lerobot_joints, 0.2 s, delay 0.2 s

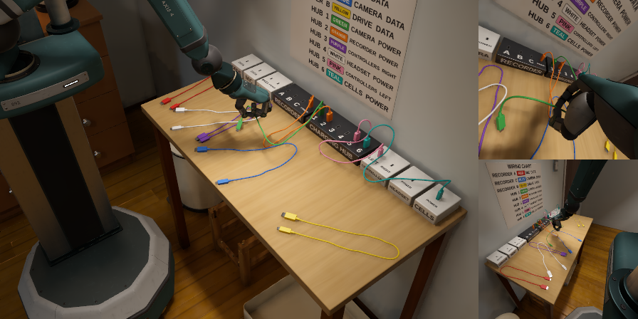R joints -59 52 104 -12 5, 347 511 88, -4 3 -100, 57 82 0, 0, tips 18 39 106, 19 52 107, 7 45 62. Torso joints 699. Base. Camera 1191 -76 897, -62 39 -68, 57 82 -5
{"j1.pos": -59.0, "j2.pos": 51.7, "j3.pos": 103.8, "j4.pos": -12.5, "j5.pos": 4.5, "grip.pos": 0, "thumb_x.pos": 17.9, "thumb_y.pos": 38.7, "thumb_z.pos": 105.7, "index_x.pos": 19.4, "index_y.pos": 51.7, "index_z.pos": 106.9, "middle_x.pos": 6.8, "middle_y.pos": 45.0, "middle_z.pos": 62.5, "t1.pos": 698.6, "forward.pos": 0.0, "left.pos": 0.0, "turn_left.pos": 0.0}

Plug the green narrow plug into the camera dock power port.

{"j1.pos": -58.9, "j2.pos": 52.2, "j3.pos": 103.4, "j4.pos": -12.7, "j5.pos": 4.7, "grip.pos": 0, "thumb_x.pos": 18.5, "thumb_y.pos": 43.4, "thumb_z.pos": 103.2, "index_x.pos": 20.2, "index_y.pos": 47.0, "index_z.pos": 104.4, "middle_x.pos": 6.8, "middle_y.pos": 45.0, "middle_z.pos": 62.9, "t1.pos": 698.6, "forward.pos": 0.0, "left.pos": 0.0, "turn_left.pos": 0.0}
